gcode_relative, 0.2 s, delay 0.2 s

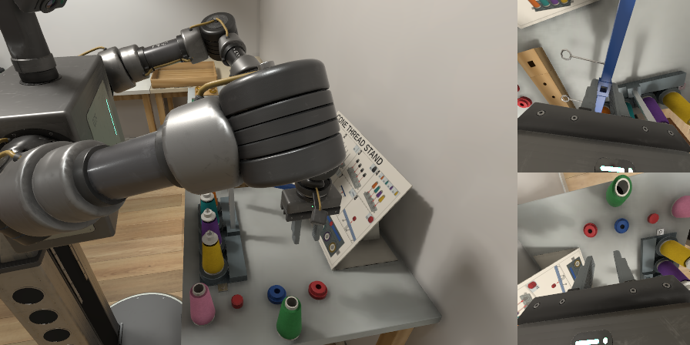R 519 -240 182, 0 0 -100, -100 6 0, 36. L 498 35 143, 0 0 -100, -55 -83 0, 21. Base. Camera 291 -661 675, 22 79 -57, 96 -27 1

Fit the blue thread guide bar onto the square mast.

T2 G91 G1 X-8.1 Y0.3 Z12.8 A-0.1 B0.1 C8.1 S0.0
